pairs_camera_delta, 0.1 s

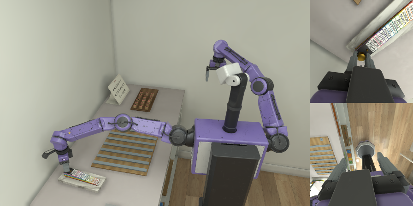R 377 -147 1601, -1 84 54, 100 6 -7, 94. L -491 360 1428, -1 84 54, 33 51 -80, 25. Base. Camera 1998, 1 -84 -54

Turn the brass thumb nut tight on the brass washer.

R: position x=+0 y=+0 z=+0 | L: position x=+0 y=+0 z=+0 rotation rx=+0.1 ry=-9.3 rz=-5.9 grip=+10 | base forward=+0 left=+0 turn_left=+0.0
